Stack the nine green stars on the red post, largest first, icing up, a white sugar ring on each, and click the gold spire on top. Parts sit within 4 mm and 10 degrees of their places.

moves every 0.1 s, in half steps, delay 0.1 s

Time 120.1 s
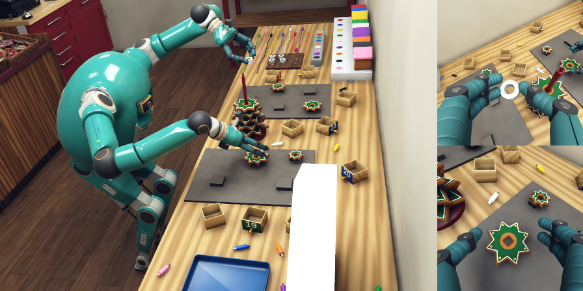C534 R499697532566568532553489416079t500451645i512547646m488548646e389675500 L502647599564565458432522429021t500520645i512482646m488481646e469637692

L474484431500510500500m500504499
L478494443
L485504458
L491510474498500498500
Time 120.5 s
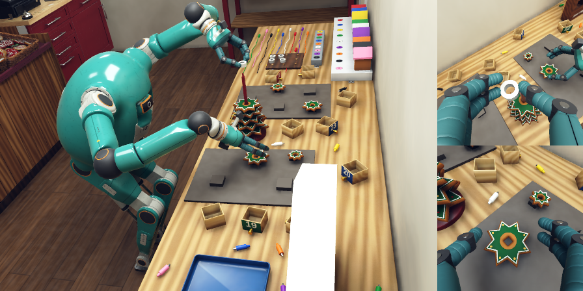C534 R499697532566568532553489416079t500451645i512547646m488548646e389675500 L496643583560565454427522435021t500520646i512482646m488481647e467634679

L496512488
L498512496
L500508498t500498499
hold
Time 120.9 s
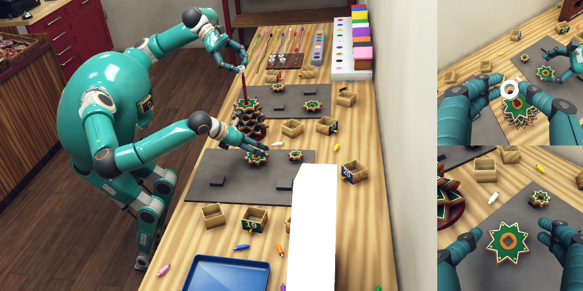C534 R499697532566568532553489416079t500451645i512547646m488548646e389675500 L495645579561564453427522435021t500520646i512482646m488481647e467634676

hold
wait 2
Lm500505499
L500498502
Lt500497499
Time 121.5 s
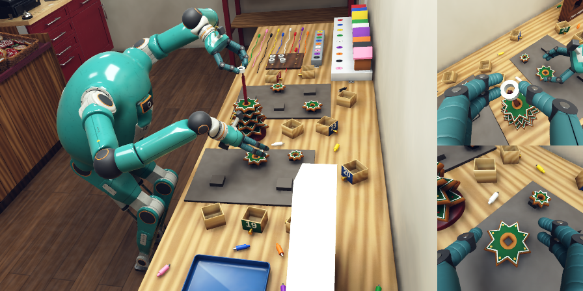C534 R499697532566568533553489416079t500451645i512547646m488548646e389675500 L495646579561564453427522435021t500520646i512482646m488481647e467635676

hold
L500500500
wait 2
R500504500 L502502500
R500508500 L504506502
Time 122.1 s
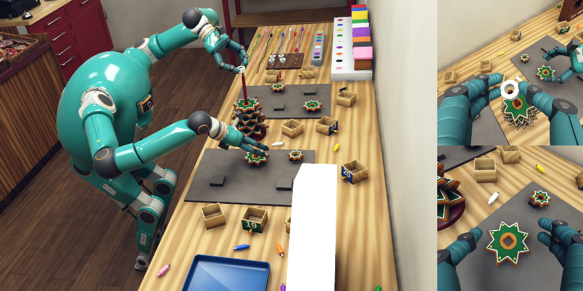C534 R499697532566568532553489416079t500451645i512547646m488548646e389675500 L495646579561564453427522435021t500520646i512482646m488481647e467635676

R500516500498498500500 L506510502
R498522500 L504514500
R498524500 L502520500
R500522500 L502524500
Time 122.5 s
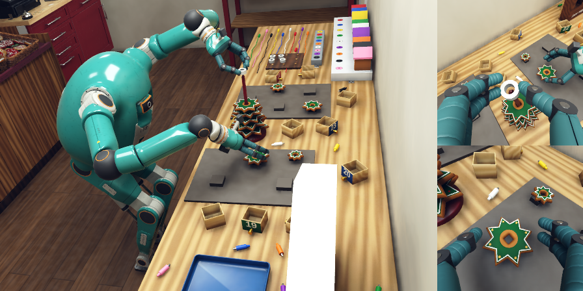C534 R499701532565568532554488417079t500451645i512547646m488548646e389676500 L496648579561564453427522435021t500520646i512482646m488481647e467636676

R500522500 L500534500
R500518500 L500546500t500498498m500505498
R500514500 L500560500
R500508500 L500568500
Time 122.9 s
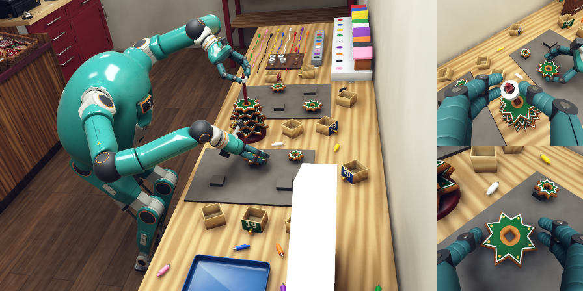C534 R499705532565568533554488417079t500451645i512547646m488548646e388678500 L496657579561564453427522435021t500520645i512482646m488481647e469640678

R500504500 L500574500t500497499
L500570500t500498500i500502500m500503499
L500556500t500494498i500505498m500506498
L500540500t500490497i500508497m500509497
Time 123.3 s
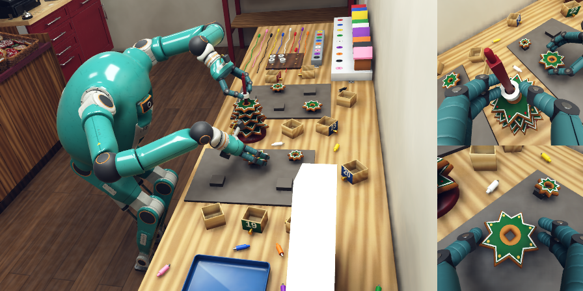C534 R499706532565568533554488417079t500451645i512547646m488548646e388679500 L496672579561564453427522435021t500520645i512483646m488482646e471648679

L500524500
L500512500t500492498i500504499
L500506500t500495499i500501501m500508498
Lt500497499i500499501m500507498
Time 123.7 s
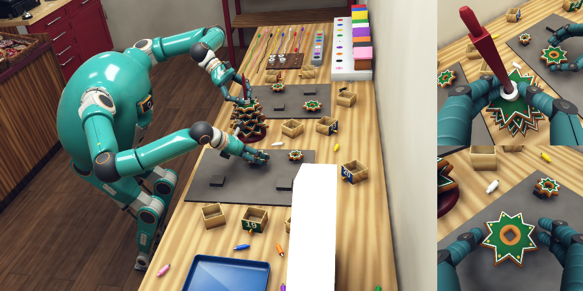C534 R499706532565568533554488417079t500451645i512547646m488548646e388679500 L496677580561564453427522435016t500518644i512489644m488481647e472651680

Lt500498500i500497501m500506499
Lt500499500i500497501m500505499
Rt500504500i500495500m500496500 Lt500499500m500503499
Rt500512500i500489500m500489500 L500500500t500499500i500501500m500501500
